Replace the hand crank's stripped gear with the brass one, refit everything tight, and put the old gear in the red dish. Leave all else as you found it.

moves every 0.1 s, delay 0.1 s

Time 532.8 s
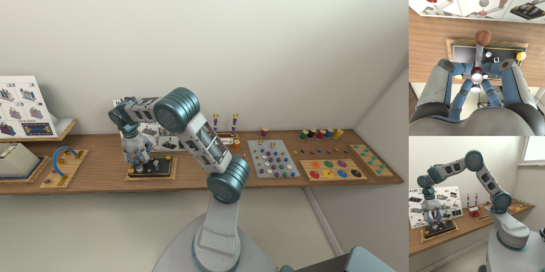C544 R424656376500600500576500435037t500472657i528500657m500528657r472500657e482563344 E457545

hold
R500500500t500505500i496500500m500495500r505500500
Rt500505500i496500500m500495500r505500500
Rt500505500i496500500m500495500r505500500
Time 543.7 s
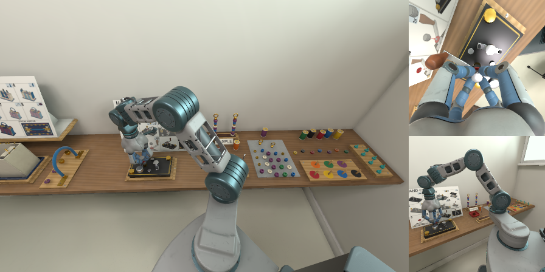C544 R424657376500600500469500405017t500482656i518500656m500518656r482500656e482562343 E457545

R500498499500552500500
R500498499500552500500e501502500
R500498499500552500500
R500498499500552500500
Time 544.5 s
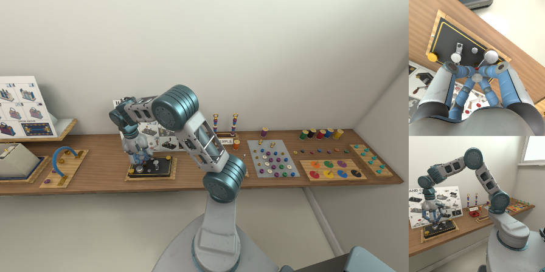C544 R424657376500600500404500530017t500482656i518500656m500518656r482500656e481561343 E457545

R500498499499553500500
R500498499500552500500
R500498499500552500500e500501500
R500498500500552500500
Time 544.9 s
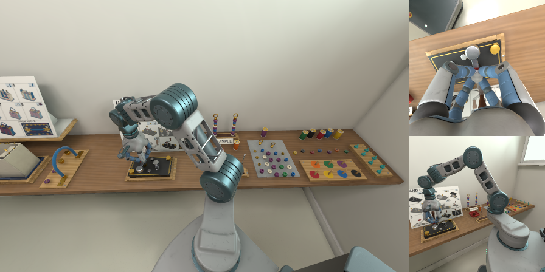C544 R424657376500600500453500588017t500482656i518500656m500518656r482500656e480560343 E457545

R500498500500552500500
R500498500500553500500
R500498500500553501500
R500498500500552501500
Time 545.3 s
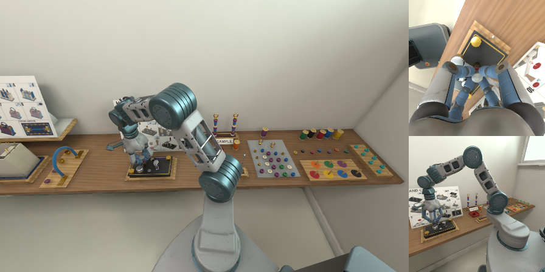C544 R425657376500600500528499596017t500482656i518500656m500518656r482500656e480559343 E457545

R500498500500553500500
R500498500499553500500e500500501
R500498500500553500500
R500498500500554500500
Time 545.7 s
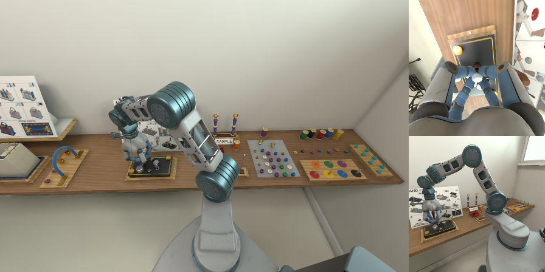C544 R425657376500600500587500550017t500482656i518500656m500518656r482500656e479559343 E457545

R500498500500555500500
R500498500500543501500
R500498500501522501500
R500498500500508500500
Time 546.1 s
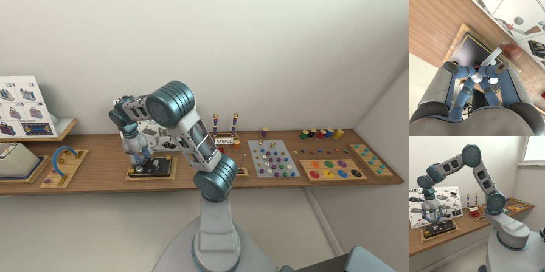C544 R424657376500600500598500482017t500482656i519500656m500518656r482500656e479558343 E457545

Rt500526484r540501468
hold
Rt500514493i478500487m500477487r523500487
Rt500500499i501500500m500500499r501500500
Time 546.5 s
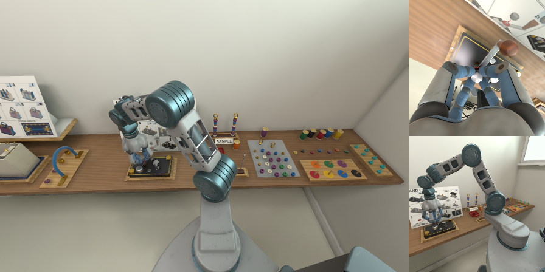C544 R424657376500600500598500478018t500482656i519500656m500518656r482500657e478558343 E457545

Rt500498500i502500500m500502500r498500500
Rt500496500i504500500m500504500r496500500
Rt500494500i505500500m500506500r493500499
Rt500493500i506500500m500506500r493500499
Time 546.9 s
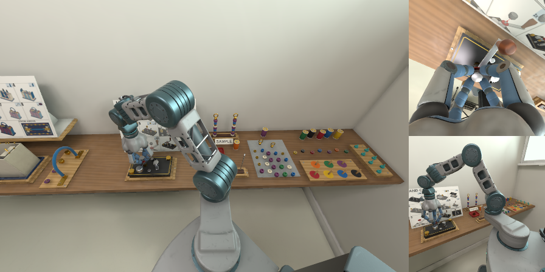C544 R424656376500600500597500476026t500477656i523500657m500523657r478500657e479557343 E457545

Rt500496501r495500500
hold
Ri501500501
hold
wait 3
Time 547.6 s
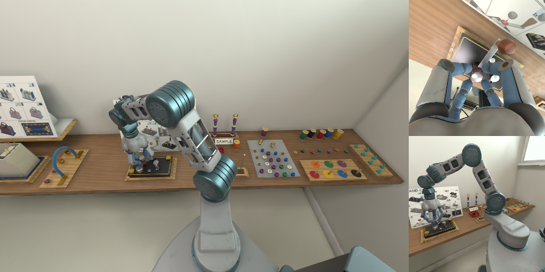C544 R424656376500600500597500475036t500472657i528500658m500528657r472500657e479557343 E457545

hold
R500501500
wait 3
R500489500t500487500i512500499m500512500r488500500
R500478500500499500500t500478500i521500499m500522500r478500500
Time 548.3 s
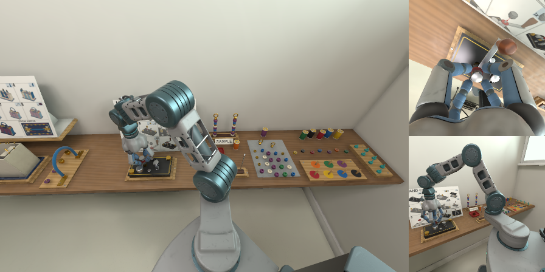C544 R424657376500600500597500475036t500472657i528500658m500528657r472500657e478558343 E457545

R502469497500494500500i519500500r481500500
R505466494500486500500
R509467490500472500500m500504500
R513471486500459500500e522493490
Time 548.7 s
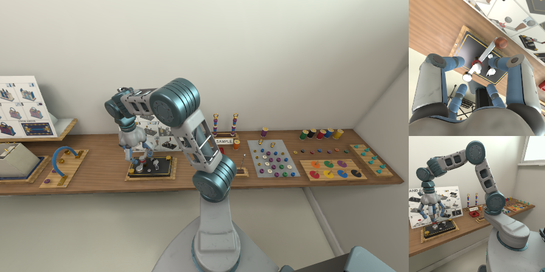C544 R425645375500600500599500485078t500451657i548500658m500548657r452500657e483554340 E457545

R515478483500452499500e523494490
R515483483500451499500
R515488482500451500500
R515490482499450500500
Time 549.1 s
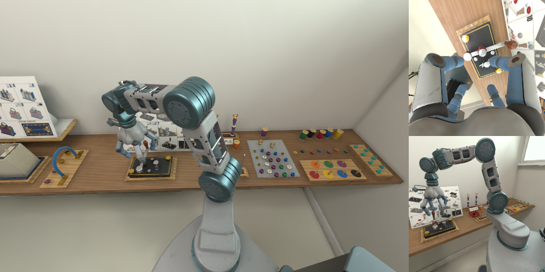C544 R431635368500600501587500549080t500450657i549500658m500549657r451500657e492551335 E457545

R516491483499450499500
R515493483500451499500
R515495482500451500500
R516495483500450500500
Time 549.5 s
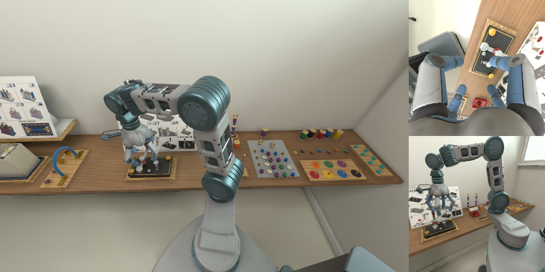C544 R438631360500600500531500595080t500450657i549500658m500549657r451500657e501549330 E457545

R515496483500450499500
R514498483500451499500
R513498484499454499500
R512498486499461500500
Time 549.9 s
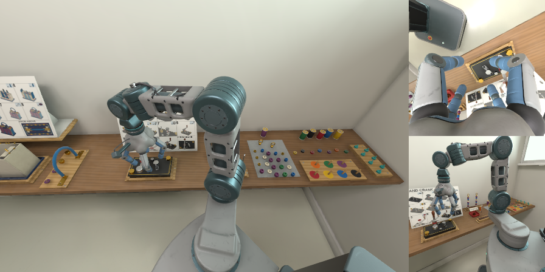C544 R443630354500600501467499594080t500450657i549500658m500549657r451500657e509548326 E457545

R507500492500477500500
R503500497500492499500
hold
hold
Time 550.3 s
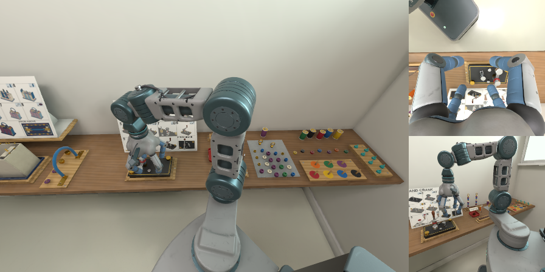C544 R447629349500600500428500570080t500450657i549500658m500549657r451500657e513547325 E457545

R500500500500500500500
hold
hold
hold
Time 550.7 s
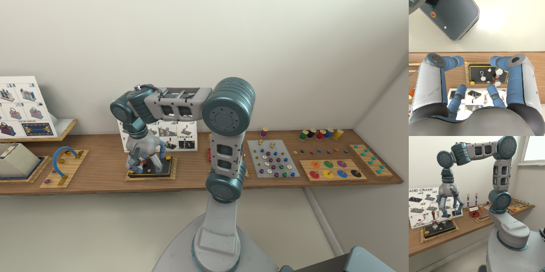C544 R447629349500600500428500569080t500450657i549500658m500549657r451500657e513547325 E457545

hold
hold
hold
hold
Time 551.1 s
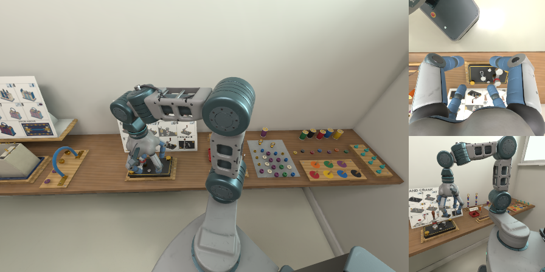C544 R447629349500600500428500569080t500450657i549500658m500549657r451500657e513547325 E457545

done
